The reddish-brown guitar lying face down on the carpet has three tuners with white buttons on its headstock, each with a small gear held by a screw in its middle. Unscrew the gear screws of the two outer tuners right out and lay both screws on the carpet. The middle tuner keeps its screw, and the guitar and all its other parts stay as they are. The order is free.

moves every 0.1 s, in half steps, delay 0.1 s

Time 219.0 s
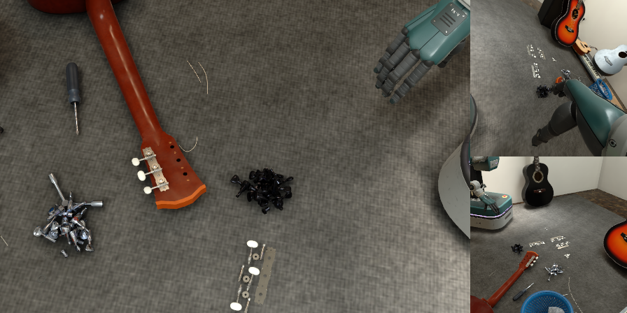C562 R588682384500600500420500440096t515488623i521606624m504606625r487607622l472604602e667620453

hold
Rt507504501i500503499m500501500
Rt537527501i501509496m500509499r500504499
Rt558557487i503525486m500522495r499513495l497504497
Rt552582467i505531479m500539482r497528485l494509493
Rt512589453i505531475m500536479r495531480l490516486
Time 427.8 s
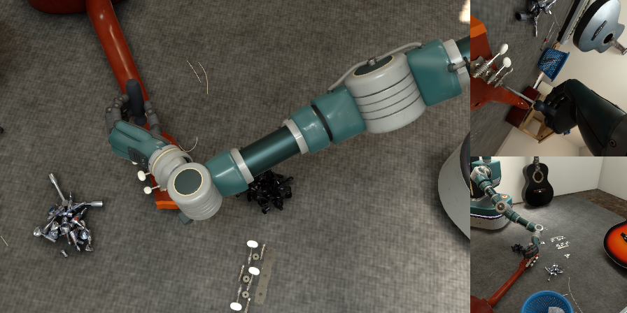C562 R472715382498525597400506496019t504528623i521561625m503563626r487564623l472560609e569672368

R502502499
R502502499
R503502501
R504502498499500503500
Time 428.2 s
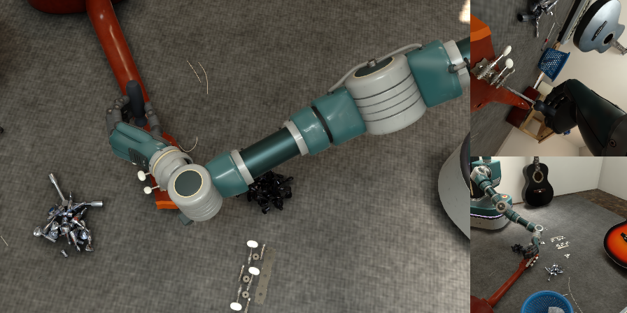C562 R472716382498525597400506496019t504528623i521561625m503563626r487564623l472560609e569671367

hold
hold
R502502499
hold
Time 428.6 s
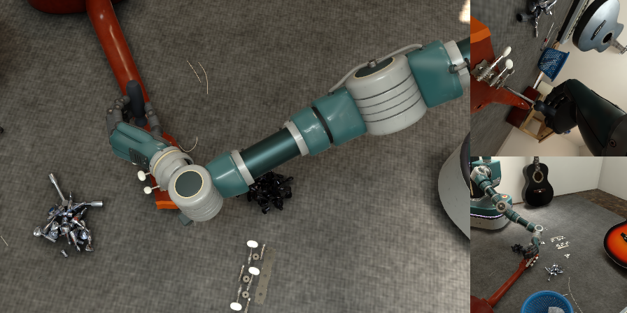C562 R472716382497525597400505496018t503529623i521561625m503563626r487564623l472560609e569671367

hold
R504502498500496500500
R504502498498492501500
R504502500499486503500
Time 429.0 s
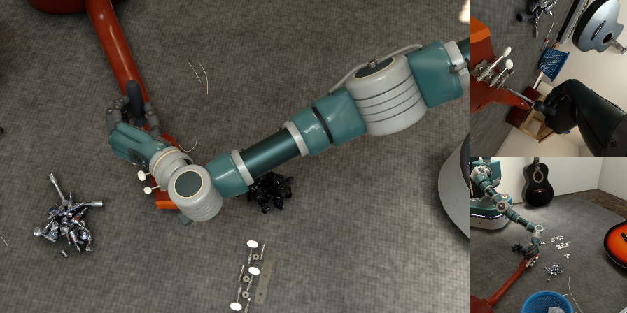C562 R472716382495525597400505493018t503529623i521560625m503563626r487565623l472560609e570673370

R504504500497478504500
R506504499497468504500e528538592
R506504499497458506500
R508504498497448508500
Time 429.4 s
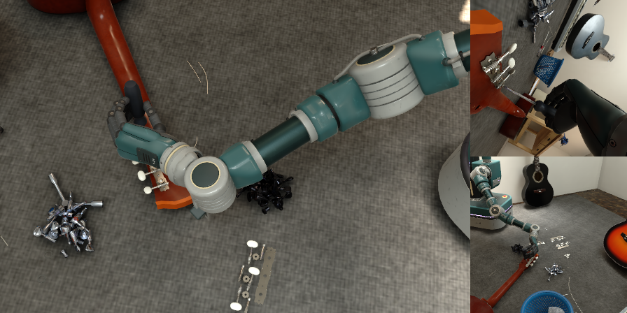C562 R472716382473526593404501472018t503529623i521560625m503563626r487565623l472560609e575680388

R509504500496440509500
R509504500494436510500
R509504500494436510500
R510502502496436509500
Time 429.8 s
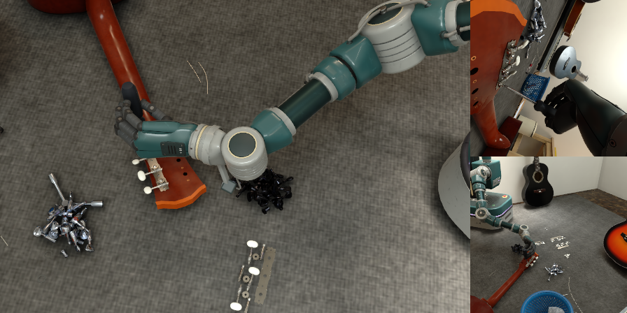C562 R472716381439525575421493439018t503529623i521560625m503563626r487565623l472560609e583680413

R508502503496436509500
R508502503496440509500
R507502501495448507500e512468548
R505502502497452506500e496460536
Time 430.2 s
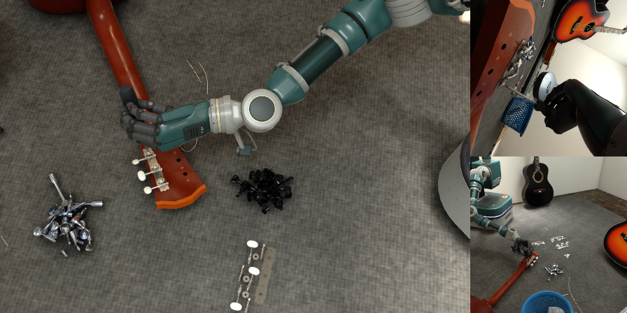C562 R472715380412521542455487412018t503529623i521561625m503563626r487565623l472560609e587672427

R506502503498454505500
R506502503498456505500
R506502503497454506500
R505502504496446509500
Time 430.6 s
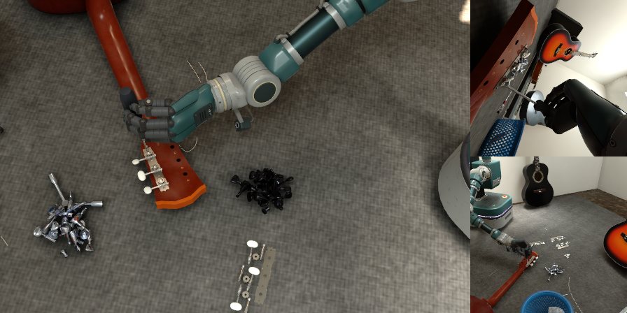C562 R473716379402517513484484403018t504529623i521561625m503563626r487564623l472560609e583664431

R505502504496442509500
R506502503499444507500m501491496
R505502502498452505500
R504502503499464503500
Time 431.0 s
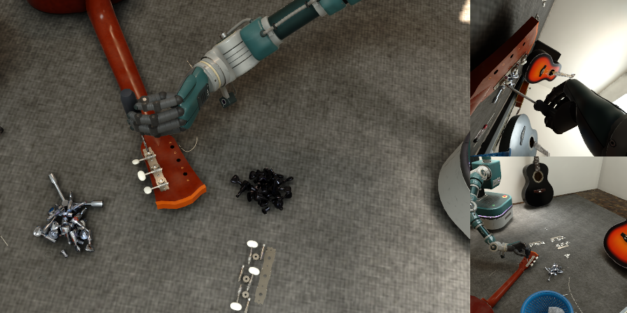C562 R473716379404511475523481404019t504528623i521561625m504563626r487564623l472560609e576663423

R504502500501476502500
R504502498501488502500
hold
R504502498
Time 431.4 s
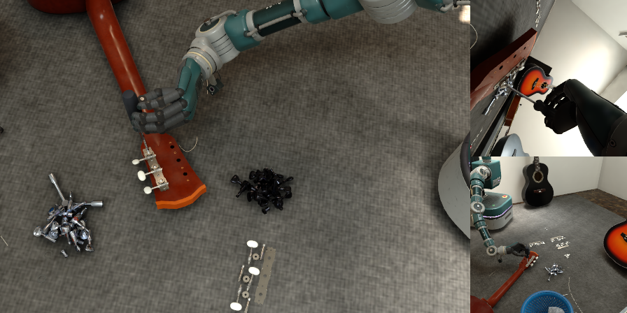C562 R473716379408509461536481409019t504528623i521561625m504563626r487564623l472560609e573666415

hold
hold
R503494501
R503488501503502501500
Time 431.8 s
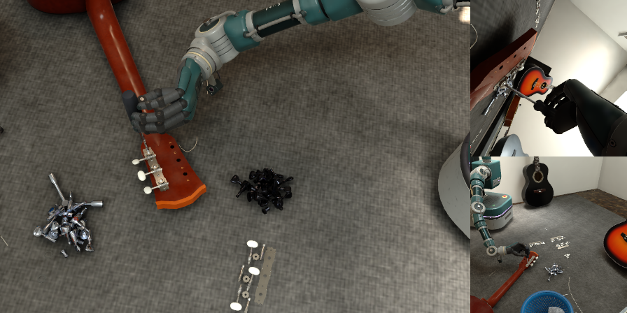C562 R473716379408509461536481409018t504528623i521561625m504563626r487564623l472560609e574666416

R500488500504516498500
R497488499503530496500
R499492498503544494500e528472562
R500494496503554492500e531484549
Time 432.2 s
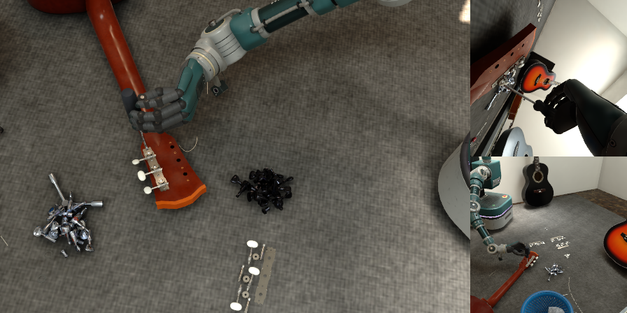C562 R473714380404511475522482404019t504528623i521561625m504563626r487564623l472560609e578660428

R502498495504558491500
R502500495504552491500
R500500496504544491500
R498498496503540494500e527552488
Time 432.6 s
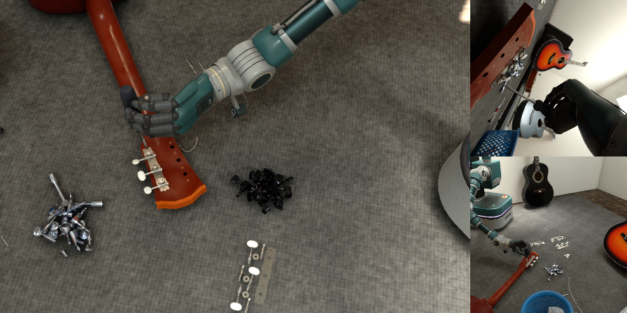C562 R473714380403518513484485403019t504528623i521561625m504563626r487564623l472560609e585665432

R499498498504540495500
R499498498504542495500
R496498497504552491500
R495500496506560490500
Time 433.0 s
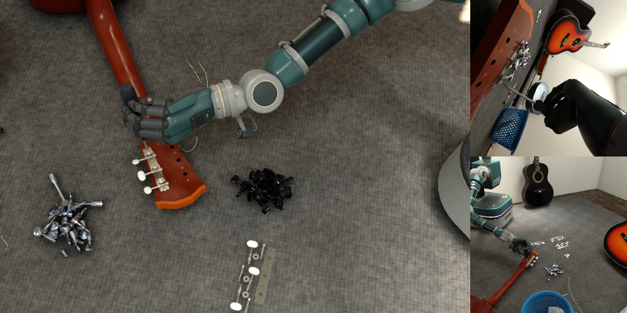C562 R472714381412522541456488411019t504528623i521561625m504563626r487564623l472560609e586673426

R496500497507568487500
R495500498507578487500
R492498497507582487500
R495498496507576487500
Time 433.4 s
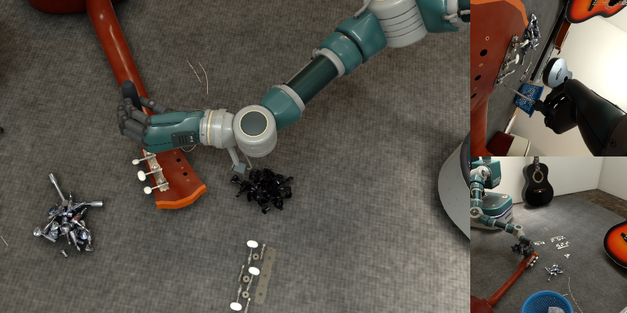C562 R472714382445526580417496444019t504528623i521561625m504563626r487564623l472560609e580681403

R496496497506568490500
R497496499505558493500
R497498499504546495500
R500496500504530495500
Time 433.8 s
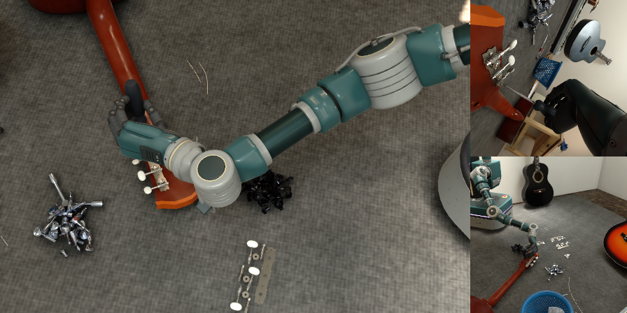C562 R472715382488526596401505487019t504528623i521561625m504563626r487564623l472560609e571675374

hold
hold
R499496503501500502500
hold
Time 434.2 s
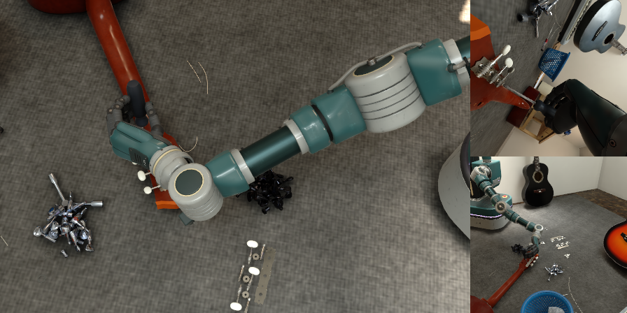C562 R473715382498525597400507496019t504528623i521561625m504563626r487564623l472560609e569671368

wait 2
R502496499
hold
R502498499
hold
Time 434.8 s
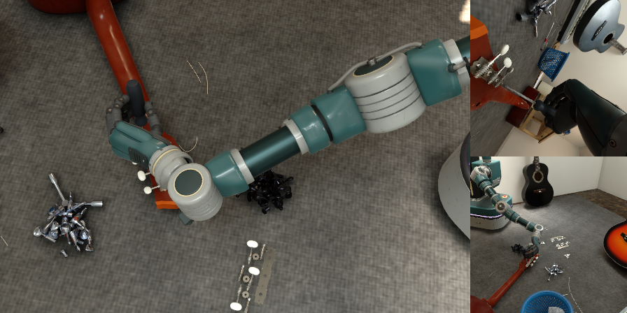C562 R473715382498525597400506496019t504528623i521561625m504563626r487564623l472560609e569671368

R502500499t504522493m500492497
R502502499
R502502499499500503500
R502502499
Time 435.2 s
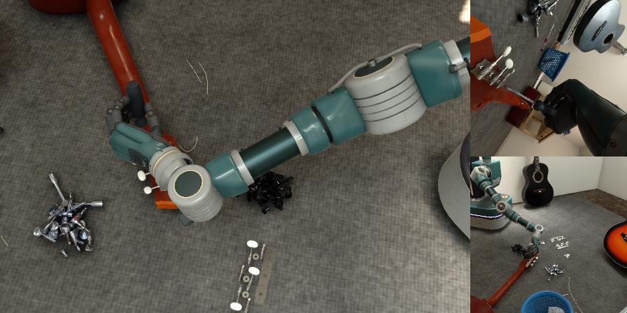C562 R472716382498525597400506496018t504528623i521560625m504563626r487564623l472560609e569671367

hold
hold
R504502498500496500500
R504502498498492501500
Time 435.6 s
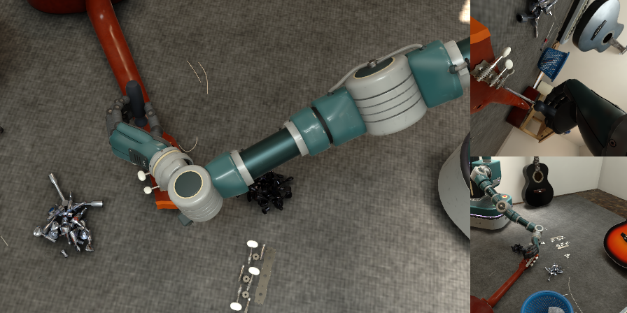C562 R472716382496525597400505495018t503528623i521560625m503563626r487564623l472560609e569671368

R504502500499486503500
R504502500497478504500
R506502499497468504500e528540592
R506502499497458506500
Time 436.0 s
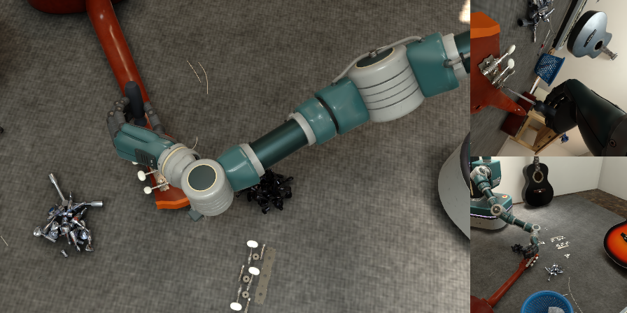C562 R472716382481526595402502480018t503528623i521560625m503563626r487564623l472560609e573679382

R507502501497448508500
R509502500496440509500
R510502502494436510500
R510502502494436510500
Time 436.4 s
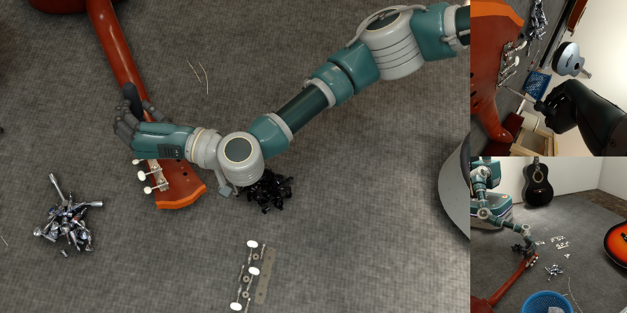C562 R472716381444526579418495443018t503528623i521560625m503563626r487564623l472560609e581681407

R508502503496436509500t507522494
R508500503497436511500
R508502503496440509500
R505500502495448507500e510464549
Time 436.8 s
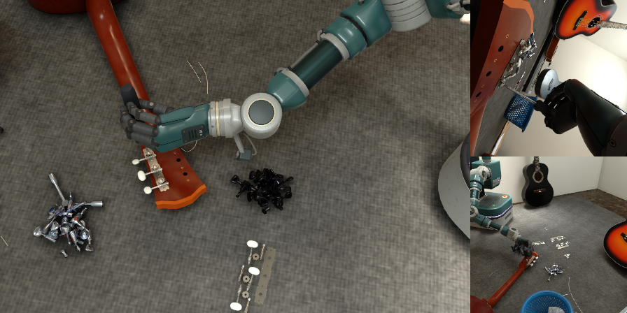C562 R472715380414522546451488414018t504528623i521560625m503563626r487564623l472560609e586674425

R505500502497452506500e494458535
R506500503497454508500e484454526
R505500504497456508500
R505500504497454506500
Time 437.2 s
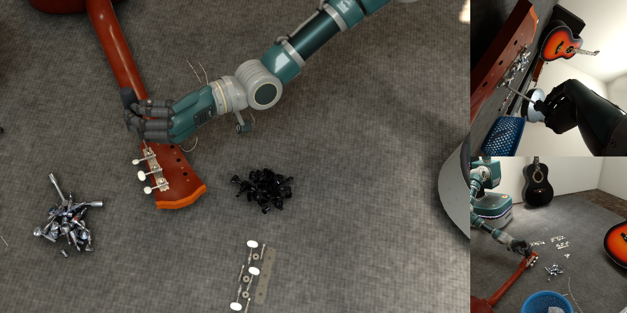C562 R473715380403517516481484403019t504528623i521560625m503563626r487564623l472560609e584665431

R505500504497448506500
R505500504497442508500
R504500503497446508500
R504500503497454506500
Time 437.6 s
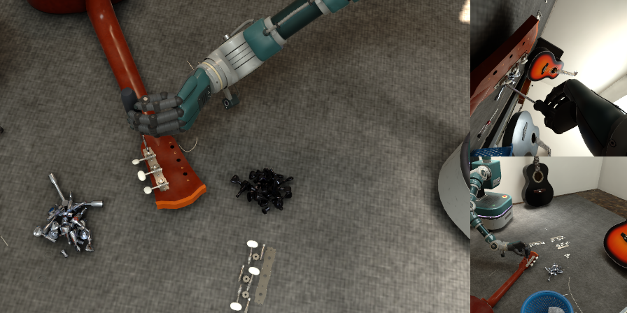C562 R473715379403512479519482403019t504528623i521561625m503563626r487564623l472560609e578661426

R503500501497466504500
R504500498499476503500
hold
hold
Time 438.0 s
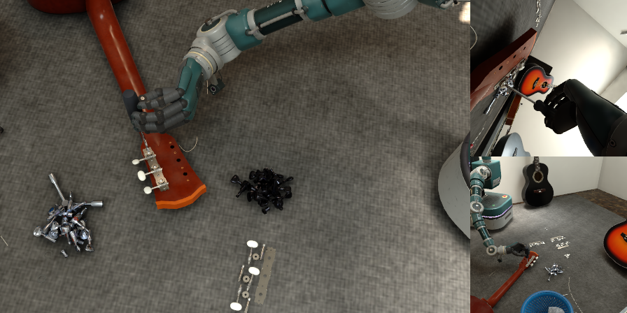C562 R474716379408510462536481409019t504528623i521561625m503563626r487564623l472560609e574665417

Rt505523493m501492497r501498500
hold
R502498499
R502492499r500496499
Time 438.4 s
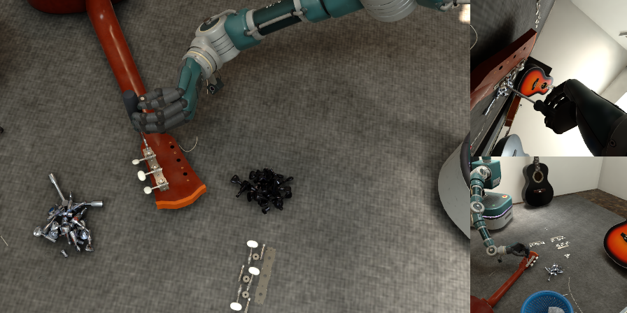C562 R474715379408510462536481409019t504528623i521561625m504563626r488564623l472560609e574665417

R501486502501502502500
R498484501502516499500
R497488499503532496500
R500492496502548495500
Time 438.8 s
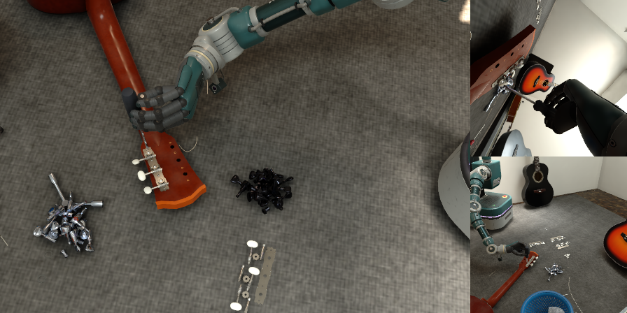C562 R473714380404512476521482404019t504528623i521560625m504563626r487564623l472560609e577661425

R499494494503556494500e531488547
R499496494504556491500
R499498494504550491500
R502502495503544492500
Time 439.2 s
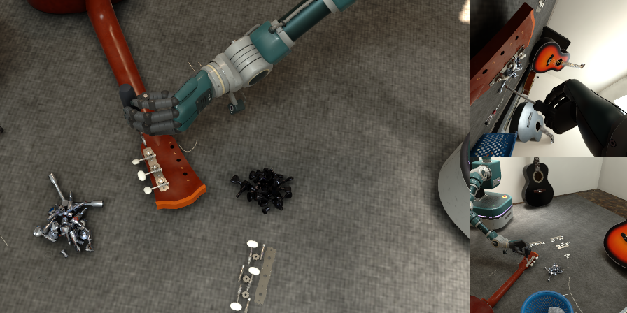C562 R472714380402518510487484402019t504528623i521560625m504563626r487564623l472560609e583662432

R500498496503540494500
R498498496503540494500
R498496496503544494500
R496498497505554493500
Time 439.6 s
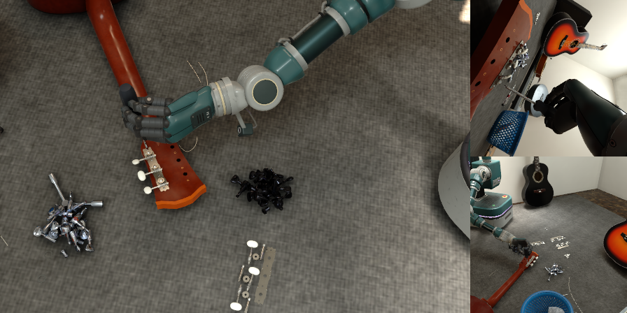C562 R472713380410522538459487410019t504528623i521560625m504563626r487564623l472560609e587672428

R496500497508562489500
R495500496507572487500
R494500497507582487500
R494498497507582487500
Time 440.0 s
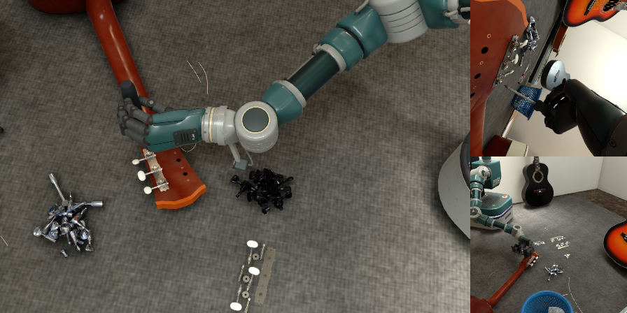C562 R472714382442526577420495441019t504528623i521560625m504563626r487564623l472560609e581680410

R496496497507574487500
R496494500506566490500
R495496498505556493500
R496498497504544495500
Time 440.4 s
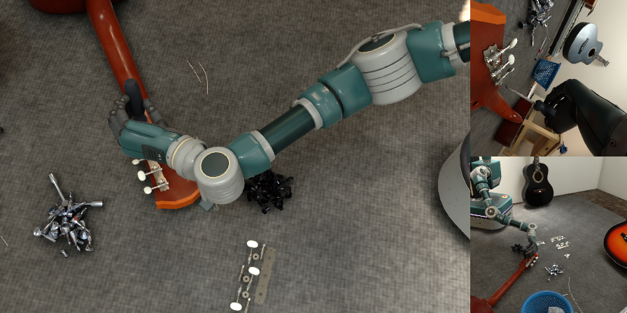C562 R472715382486526595401504484019t504528623i521560625m504563626r487564623l472560609e572677379

R502496499503526496500
hold
R501494502503502501500
hold
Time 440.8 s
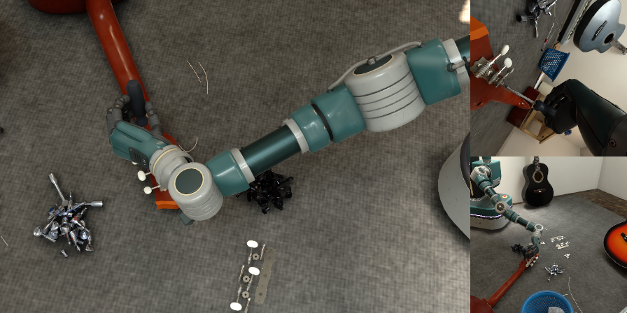C562 R473715382498525597400507496019t504528623i521560625m504563626r487564623l472560609e569672369

R500496500
hold
hold
R499496503
hold
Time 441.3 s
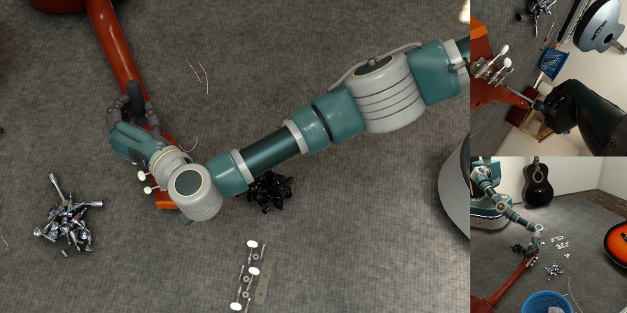C562 R472715382498525597400506496019t504528623i521560625m504563626r487564623l472560609e569671368

R501498502
R500500500
R500502500
R502500499
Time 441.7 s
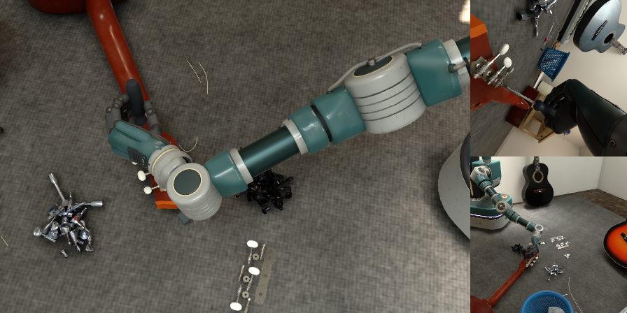C562 R472715382498525597400506496019t504528623i521560625m504563626r487564623l472560609e568670367

hold
R503500501
R503502501499500503500
R502502499
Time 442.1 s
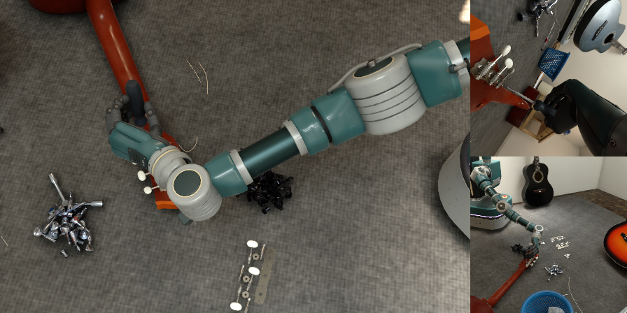C562 R472716383498525597400506496018t504528623i521560625m504563626r487564623l472560609e569671367

hold
R504502498
R504502498
hold
hold
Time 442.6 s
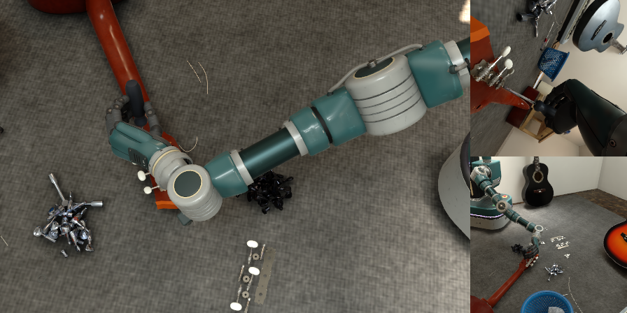C562 R472716383497525597400505496018t503528623i521560625m504563626r487564623l472560609e569671367

R504502498500496500500
R504502498498492501500
R504502500498486501500
R504502498497478504500
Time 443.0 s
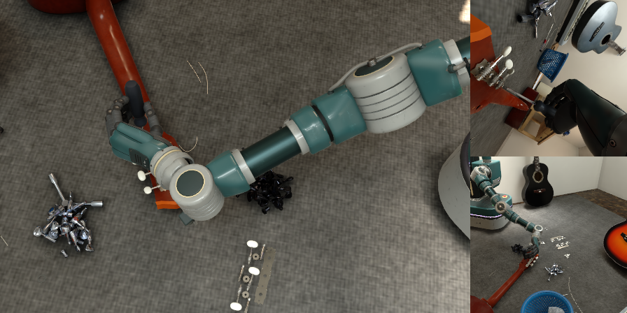C562 R472716382494525597400504492018t503528623i521560625m504563626r487564623l472560609e570675373

R506504499498468505500e528538592
R506504499497458506500
R506504499497448506500
R508502498496440509500t507523493r500495499
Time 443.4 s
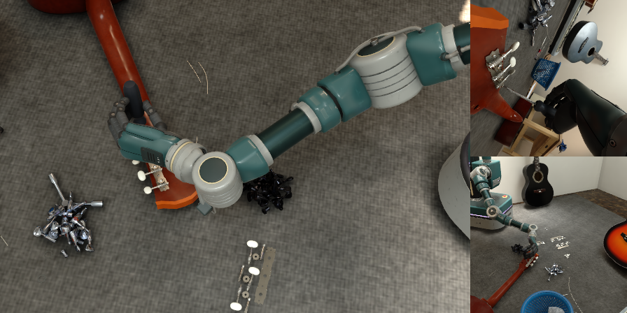C562 R472716382469526591405500468018t503528623i521560625m504563626r487564623l472560609e577681394

R511502499494436510500
R509502500494434510500
R509502500496434509500
R510502502497436511500
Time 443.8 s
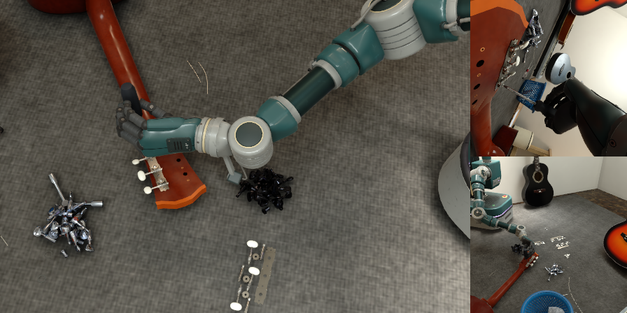C562 R472715381430525567429492430018t503528623i521560625m504563626r487564624l472560609e584677418

R508502503496442509500
R505502502495448507500e511468546
R505502502497452506500e496458536
R506500503497454506500t507523493r501494498
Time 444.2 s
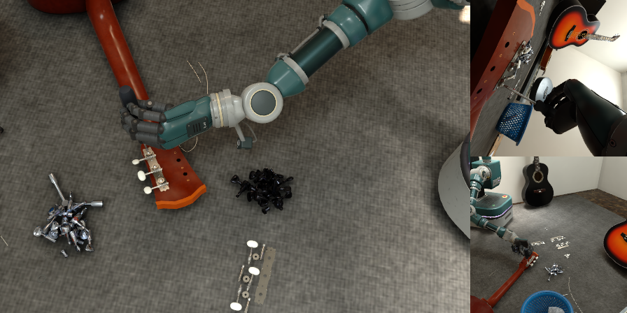C562 R472715380408521535462486408018t504528623i521560625m504563626r487564624l472560609e586669429

R506500503497454506500
R506500503497452508500
R505500504496446509500
R505500504496442509500
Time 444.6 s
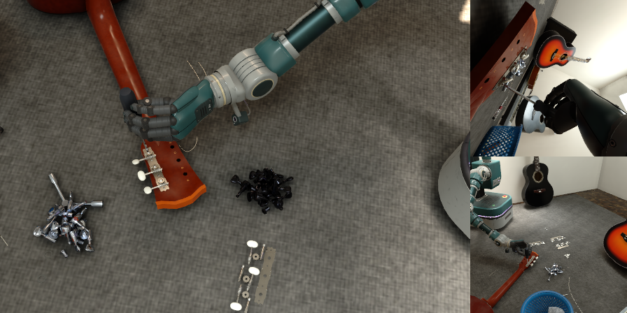C562 R473715379401515502495483402019t504528623i521560625m504563626r487564623l472560609e581662430

R506500503497446506500
R505500502498454505500
R503500501497466504500
R504500498499478503500m500493497r500496499
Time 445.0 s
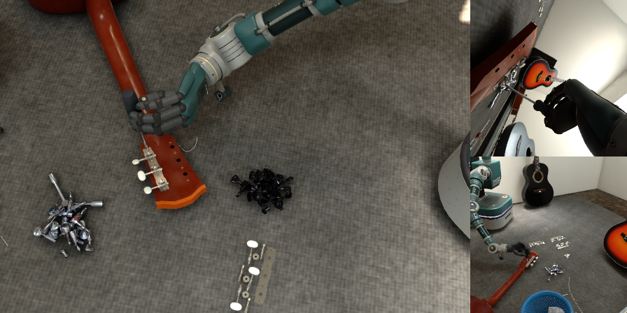C562 R473715379406510467530481407019t504528623i521560625m504563626r487563623l472560609e575664419

hold
hold
hold
R501494502
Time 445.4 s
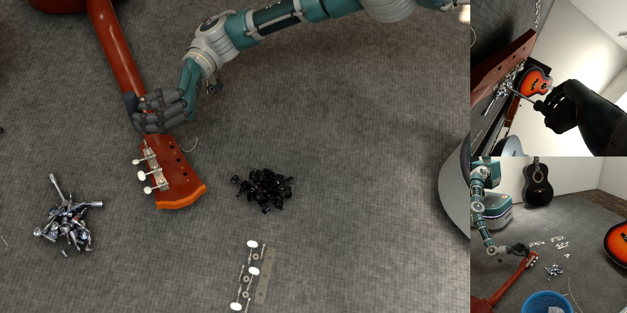C562 R474715379408510461537481409019t504528623i521560625m504563626r487564623l472560609e574665416

R501488502501502502500
R498486501502516499500
R497488499503532496500
R498490496503546494500e526470563
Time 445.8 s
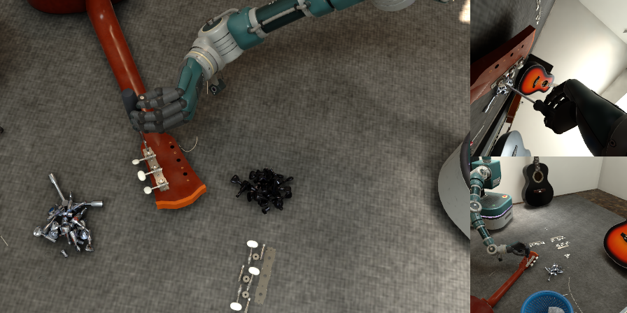C562 R473714379405511472526482405019t505528623i521561625m504563626r487563623l472560609e576661425

R497494495503554492500
R499498494504558491500
R500500496504552491500
R500500496504546491500t504523493r501495499
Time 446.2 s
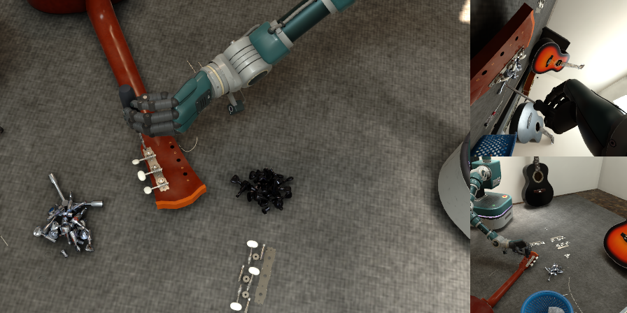C562 R472714379402518509488484402019t505528623i521561625m504563626r487563623l472560609e583662432

R499498498503542494500e526550489
R501498497503540494500
R496496497503544494500
R495498498504554491500
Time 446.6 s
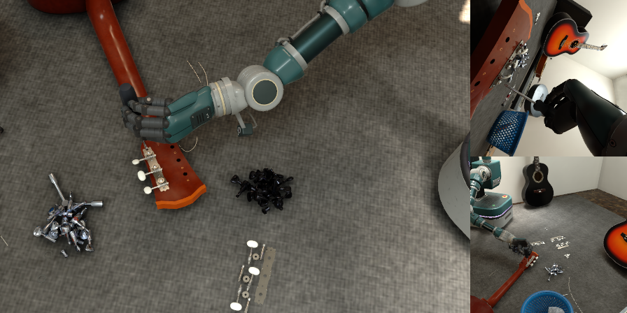C562 R472713380410522538459487410019t504528623i521560625m504563626r488563624l472560609e586671429

R495500498506562490500
R495500498507572487500
R495500498509582486500
R494498497509582486500
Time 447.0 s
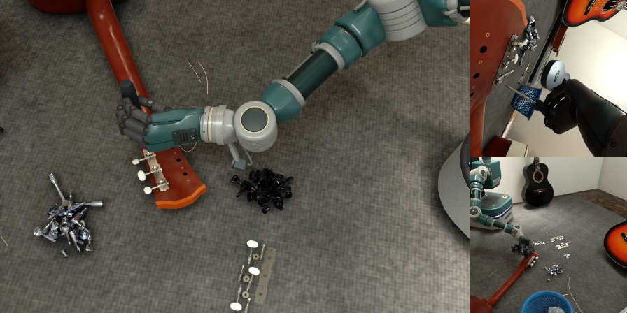C562 R471714382442526577420495441019t504528623i521560625m504563626r488563624l472560609e580679410

R496498497507574487500
R496496500506566490500
R497496499505556493500
R499498498504544495500
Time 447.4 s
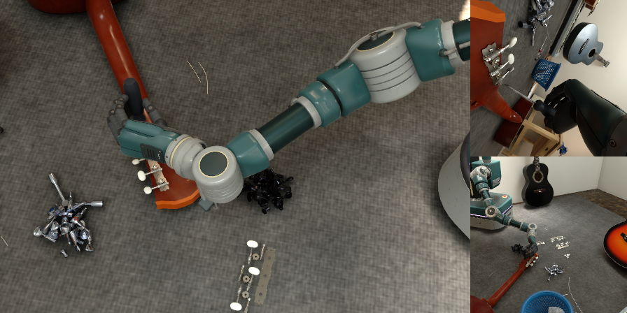C562 R472715383486526596401505484019t504528623i521560625m504563626r488563624l472560609e572677380

R502496499504526498500
hold
hold
hold
